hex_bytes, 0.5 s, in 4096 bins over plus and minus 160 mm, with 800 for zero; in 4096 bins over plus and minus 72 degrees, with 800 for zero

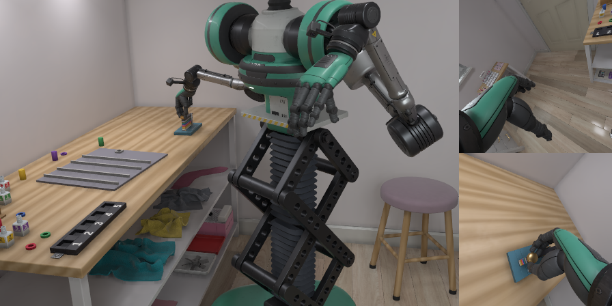R -220 493 2061, 0 100 0, -49 0 87, 20, tips 14 30 124, 24 66 126, 6 65 124, -9 41 58, -22 40 53. L 157 243 916, 0 100 0, 79 0 62, 96, tips 15 12 123, 21 -106 124, 4 -106 125, -13 -107 122, -28 -104 102. Base. Camera 576, -1 31 95, 100 4 0

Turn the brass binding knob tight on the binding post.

7ED8017F28067FA1DFB9980C7D68018008248018008288018077F683B7F67FC821800800800800800800000800800800800800800800800800800800800800800800800800800
